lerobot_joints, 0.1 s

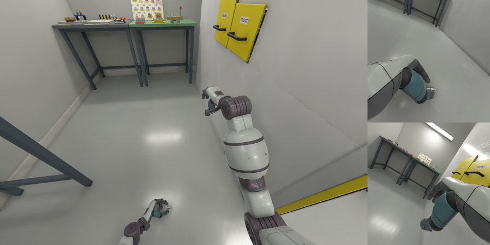R joints 61 11 -3 119 9 -68 8, 859 -207 642, 51 7 -86, 86 2 51, 67, tips 22 14 153, 30 101 155, 6 102 155. L joints 31 15 -17 68 106 -24 -43, 512 90 28, 4 -78 -63, -99 -12 8, 12, tips 21 -35 153, 23 -81 154, 9 -54 93. Torso joints 129. Base. Head -7 45. Camera 313 -10 1057, 70 -9 -71, -12 -99 0
{"right_j1.pos": 61.4, "right_j2.pos": 11.0, "right_j3.pos": -3.1, "right_j4.pos": 118.9, "right_j5.pos": 8.9, "right_j6.pos": -67.5, "right_j7.pos": 8.4, "right_grip.pos": 56, "right_thumb_x.pos": 21.5, "right_thumb_y.pos": 14.2, "right_thumb_z.pos": 153.3, "right_index_x.pos": 30.2, "right_index_y.pos": 101.4, "right_index_z.pos": 154.6, "right_middle_x.pos": 5.8, "right_middle_y.pos": 101.7, "right_middle_z.pos": 154.5, "left_j1.pos": 30.8, "left_j2.pos": 14.6, "left_j3.pos": -16.8, "left_j4.pos": 67.9, "left_j5.pos": 106.1, "left_j6.pos": -23.8, "left_j7.pos": -42.9, "left_grip.pos": 10, "left_thumb_x.pos": 21.5, "left_thumb_y.pos": -35.4, "left_thumb_z.pos": 152.9, "left_index_x.pos": 23.0, "left_index_y.pos": -81.2, "left_index_z.pos": 154.5, "left_middle_x.pos": 8.5, "left_middle_y.pos": -54.4, "left_middle_z.pos": 92.8, "t1.pos": 128.7, "forward.pos": 0.0, "left.pos": 0.0, "turn_left.pos": 0.0, "pan.pos": -6.9, "tilt.pos": 45.0}

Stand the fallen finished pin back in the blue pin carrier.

{"right_j1.pos": 61.4, "right_j2.pos": 11.0, "right_j3.pos": -3.1, "right_j4.pos": 118.9, "right_j5.pos": 8.9, "right_j6.pos": -67.5, "right_j7.pos": 8.4, "right_grip.pos": 57, "right_thumb_x.pos": 21.5, "right_thumb_y.pos": 14.0, "right_thumb_z.pos": 153.3, "right_index_x.pos": 30.1, "right_index_y.pos": 101.6, "right_index_z.pos": 154.6, "right_middle_x.pos": 5.8, "right_middle_y.pos": 101.8, "right_middle_z.pos": 154.6, "left_j1.pos": 31.0, "left_j2.pos": 14.3, "left_j3.pos": -16.7, "left_j4.pos": 67.5, "left_j5.pos": 106.2, "left_j6.pos": -23.9, "left_j7.pos": -43.3, "left_grip.pos": 10, "left_thumb_x.pos": 21.6, "left_thumb_y.pos": -35.1, "left_thumb_z.pos": 152.9, "left_index_x.pos": 22.8, "left_index_y.pos": -81.5, "left_index_z.pos": 154.4, "left_middle_x.pos": 8.5, "left_middle_y.pos": -54.3, "left_middle_z.pos": 93.4, "t1.pos": 128.7, "forward.pos": 0.0, "left.pos": 0.0, "turn_left.pos": 0.0, "pan.pos": -6.9, "tilt.pos": 45.0}
